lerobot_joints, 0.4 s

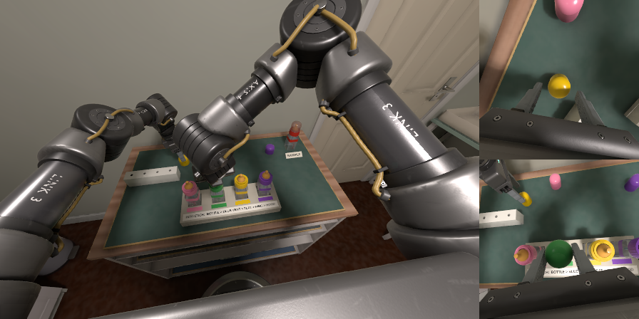R joints 115 -10 -111 118 -70 -16 28, 461 30 202, 49 8 -87, 16 -99 0, 48. L joints 90 3 -134 34 -55 38 -117, 706 197 74, 4 -10 -99, -95 -32 -1, 65. Torso joints 759. Base. Camera 128 -11 643, 66 -9 -75, -14 -99 0
{"right_j1.pos": 114.7, "right_j2.pos": -9.9, "right_j3.pos": -111.4, "right_j4.pos": 118.2, "right_j5.pos": -70.2, "right_j6.pos": -16.4, "right_j7.pos": 28.0, "right_grip.pos": 44, "left_j1.pos": 90.3, "left_j2.pos": 2.6, "left_j3.pos": -133.6, "left_j4.pos": 33.9, "left_j5.pos": -55.5, "left_j6.pos": 37.6, "left_j7.pos": -117.0, "left_grip.pos": 59, "t1.pos": 758.8, "forward.pos": 0.0, "left.pos": 0.0, "turn_left.pos": 0.0}

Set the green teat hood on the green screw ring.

{"right_j1.pos": 111.7, "right_j2.pos": -10.9, "right_j3.pos": -113.6, "right_j4.pos": 117.2, "right_j5.pos": -69.8, "right_j6.pos": -19.6, "right_j7.pos": 28.2, "right_grip.pos": 38, "left_j1.pos": 86.4, "left_j2.pos": 0.9, "left_j3.pos": -136.4, "left_j4.pos": 29.4, "left_j5.pos": -52.1, "left_j6.pos": 39.2, "left_j7.pos": -116.3, "left_grip.pos": 59, "t1.pos": 758.9, "forward.pos": 0.0, "left.pos": 0.0, "turn_left.pos": 0.0}
